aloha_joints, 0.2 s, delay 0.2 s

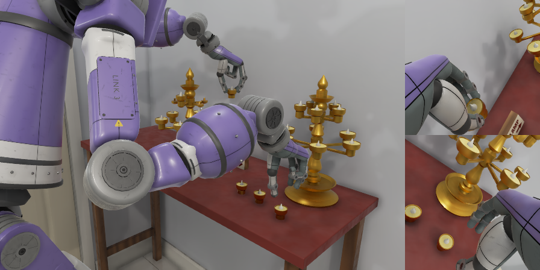R joints -8 18 41 124 34 -66 0, 295 -453 99, 5 -2 -100, 93 -37 6, 52, tips 15 13 124, 24 80 125, 6 80 125, -10 40 66. L joints 104 1 -84 71 63 -56 27, 557 -185 269, 3 -4 -100, -67 74 -5, 23, tips 14 -28 124, 23 -66 126, 5 -66 125, -11 -43 56. Torso joints 465. Base. Camera -406 -649 431, 82 49 -29, 51 -86 1
[1.806, 0.020, -1.464, 1.247, 1.104, -0.983, 0.468, 0.24, 0.014, -0.028, 0.124, 0.023, -0.066, 0.126, 0.005, -0.066, 0.125, -0.011, -0.043, 0.056, -0.148, 0.308, 0.720, 2.159, 0.592, -1.155, -0.001, 0.54, 0.015, 0.013, 0.124, 0.024, 0.080, 0.125, 0.006, 0.080, 0.125, -0.010, 0.040, 0.066, 0.465, 0.000, 0.000, 0.000]

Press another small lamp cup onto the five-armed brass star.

[1.795, 0.295, -1.419, 1.504, 1.093, -1.034, 0.496, 0.08, 0.019, -0.062, 0.110, 0.021, -0.047, 0.119, 0.005, -0.051, 0.118, -0.010, -0.043, 0.056, -0.148, 0.309, 0.720, 2.160, 0.592, -1.156, -0.001, 0.54, 0.015, 0.014, 0.124, 0.024, 0.080, 0.125, 0.006, 0.080, 0.125, -0.010, 0.041, 0.065, 0.465, 0.000, 0.000, 0.000]
